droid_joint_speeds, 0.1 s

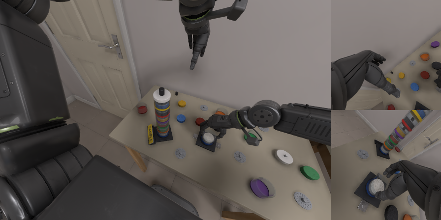R joints 106 40 -116 115 113 -37 -29, 418 -34 68, 0 0 -100, -1 100 0, 50, tips 13 7 105, 20 70 105, 5 70 106, -8 35 48, -18 35 43. L joints 147 34 -116 108 102 -71 68, 483 101 332, 0 0 -100, -100 -1 0, 81, tips 13 10 103, 18 -89 104, 3 -90 105, -11 -90 102, -24 -88 86. Torso joints 622. Base. Camera 124 35 489, 59 29 -75, 44 -90 0

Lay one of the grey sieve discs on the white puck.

[0.00, 0.00, 0.00, 0.00, 0.00, 0.00, 0.00, 0.33, 0.000, 0.000, 0.000, 0.000, 0.000, 0.000, 0.000, 0.000, 0.000, 0.000, 0.000, 0.000, -0.001, -0.004, 0.014, 0.00, 0.00, 0.00, 0.00, 0.00, 0.00, 0.00, 0.00, 0.000, 0.000, 0.000, 0.000, 0.000, 0.000, 0.000, 0.000, 0.000, 0.000, 0.000, 0.000, 0.000, 0.000, 0.000, 0.000, 0.000, 0.000, 0.00]
